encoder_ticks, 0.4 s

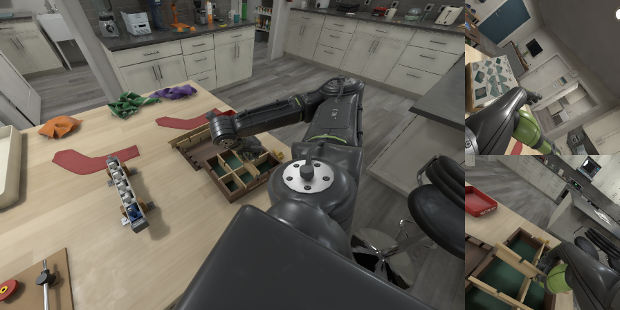R joints 70 91 -87 133 59 -111 157, 266 -468 109, 7 -5 -100, -39 -92 2, 2, tips 15 38 124, 24 55 125, 6 55 126, -10 42 56, -22 42 51. L joints 62 26 -22 133 14 -91 127, 507 138 530, 73 -67 8, -68 -74 2, 96, tips 15 12 123, 21 -106 124, 4 -106 125, -13 -107 122, -28 -104 102. Torso joints 461. Base. Head -57 46. Camera 66 -69 586, 37 -58 -72, -84 -54 0
2845,3078,1054,3559,2714,789,3830,2,15,38,124,24,55,125,6,55,126,-10,42,56,-22,42,51,2754,2345,1796,3556,2202,1016,3499,96,15,12,123,21,-106,124,4,-106,125,-13,-107,122,-28,-104,102,461,0,0,2048,1396,2575

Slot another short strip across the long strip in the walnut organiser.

2828,3069,1041,3548,2697,809,3841,0,16,48,121,23,50,124,5,50,123,-10,42,56,-22,42,51,2754,2344,1796,3556,2201,1016,3499,96,15,12,123,21,-106,124,4,-106,125,-13,-107,122,-28,-104,102,461,0,0,2048,1397,2575
